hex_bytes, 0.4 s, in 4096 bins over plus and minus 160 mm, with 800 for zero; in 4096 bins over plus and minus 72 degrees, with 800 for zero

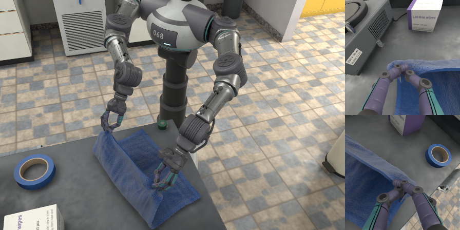R -149 663 584, -31 78 -54, -94 -20 26, 0, tips 0 5 92, 8 -9 93, -8 12 96. L 2 662 400, -51 65 -57, -57 24 79, 0, tips 0 2 96, 8 4 95, -8 -7 96. Camera 792, 4 71 70, 100 -6 0

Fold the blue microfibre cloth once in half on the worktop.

55365C8B18177B77FFFFF8008008008008008008008008004D38B48177B5717805FFF800800800800800800800800800
